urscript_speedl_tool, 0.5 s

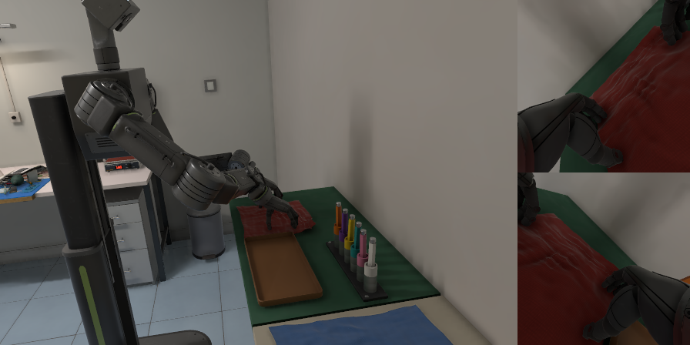R 36 543 1049, 3 100 0, 99 -3 17, 64, tips 13 1 104, 18 78 105, 4 78 106, -10 78 102, -23 79 90. L 4 551 1238, 1 100 0, -99 1 -13, 54, tips 12 -4 104, 17 -71 105, 3 -70 105, -10 -66 102, -24 -68 92. Base. Camera 564, -2 32 95, 100 7 0

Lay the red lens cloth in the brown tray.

speedl(in_tool([0.000, 0.003, 0.009, 0.01, 0.00, 0.00]), a=5) # right
rq_move(57) # right
set_thumb([0.001, 0.003, 0.000]) # right
set_index([0.000, -0.002, 0.000]) # right
set_middle([0.000, -0.003, 0.000]) # right
set_ring([0.000, -0.002, 0.000]) # right
set_little([-0.001, -0.002, 0.002]) # right
speedl(in_tool([-0.001, -0.002, 0.000, 0.00, 0.00, -0.02]), a=5) # left
rq_move(94) # left
set_thumb([-0.001, -0.002, 0.000]) # left
set_index([0.000, 0.000, 0.000]) # left
set_middle([0.000, 0.000, 0.000]) # left
set_ring([0.000, 0.000, 0.000]) # left
set_little([0.000, 0.000, 0.000]) # left
set_base([0.000, 0.000, 0.000])
